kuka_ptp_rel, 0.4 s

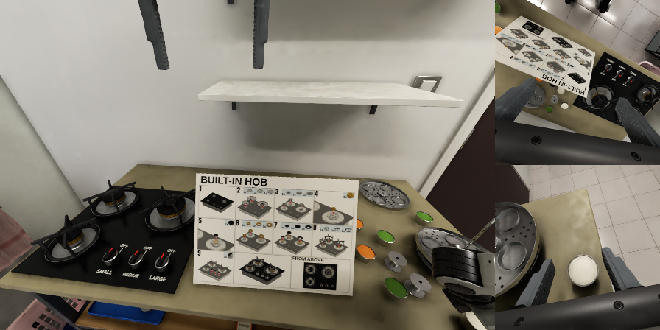R joints 23 92 -66 120 40 -91 -31, 218 -547 70, -17 -69 -70, -97 24 0, 64. L joints 147 -2 -118 53 151 -106 49, 403 -5 534, 0 0 -100, 0 100 0, 110. Torso joints 466. Base. Camera 129 -12 542, 84 -12 -53, -14 -99 0

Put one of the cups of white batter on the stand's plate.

R: PTP_REL {A1 -0.26, A2 -0.35, A3 -0.24, A4 -0.18, A5 -0.36, A6 0.13, A7 0.37}
L: PTP_REL {A1 -0.02, A2 -0.03, A3 0.00, A4 -0.06, A5 0.00, A6 -0.03, A7 -0.02}
